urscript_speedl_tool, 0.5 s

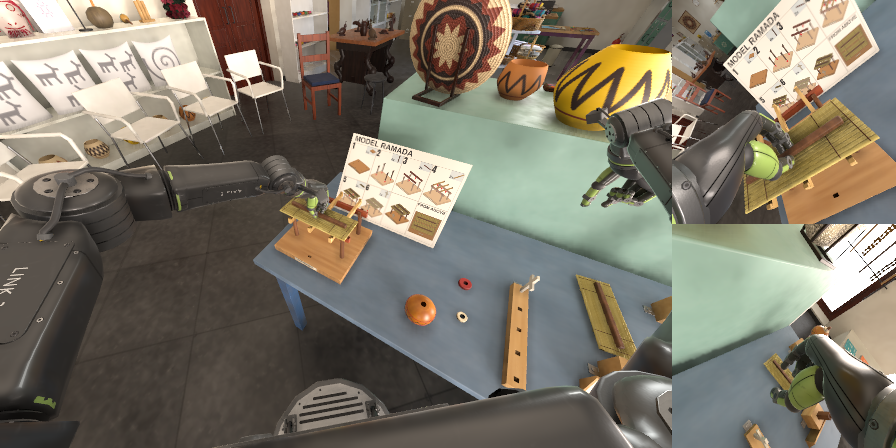R 643 374 409, -1 100 0, 100 1 -6, 19, tips 15 23 124, 15 71 125, 6 43 74, -10 40 66, -22 39 60. L -57 482 484, -1 100 1, -54 1 -84, 7, tips 15 -36 124, 23 -58 125, 7 -58 125, -10 -43 56, -21 -40 53. Base. Head -8 48. Camera 1422, 0 74 67, 100 0 0

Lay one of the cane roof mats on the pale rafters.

speedl(in_tool([0.000, 0.000, 0.000, 0.00, 0.00, 0.00]), a=5) # right
rq_move(205) # right
set_thumb([0.000, 0.000, 0.000]) # right
set_index([0.000, 0.000, 0.000]) # right
set_middle([0.000, 0.000, 0.000]) # right
set_ring([0.000, 0.000, 0.000]) # right
set_little([0.000, 0.000, 0.000]) # right
speedl(in_tool([-0.001, 0.000, 0.021, 0.00, 0.00, 0.00]), a=5) # left
rq_move(255) # left
set_thumb([0.000, 0.000, 0.000]) # left
set_index([0.000, 0.000, 0.000]) # left
set_middle([0.000, 0.000, 0.000]) # left
set_ring([0.000, 0.000, 0.000]) # left
set_little([0.000, 0.000, 0.000]) # left
set_base([0.000, 0.000, 0.000])
set_head([0.00, 0.00])
